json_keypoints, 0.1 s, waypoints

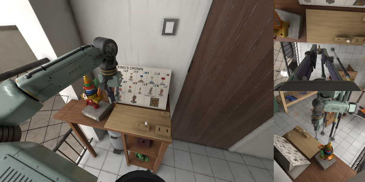R 600 152 231, 0 0 -100, -9 -100 0, 15. Camera 242 7 568, 79 7 -61, 8 -100 0
{"arm": {"points": [600.1, 152.0, 350.8, 601.9, 169.4, 230.9, 598.9, 134.8, 230.8]}}

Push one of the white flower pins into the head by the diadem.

{"arm": {"points": [607.2, 203.1, 373.8, 609.1, 216.3, 253.8, 605.3, 189.4, 253.9]}}
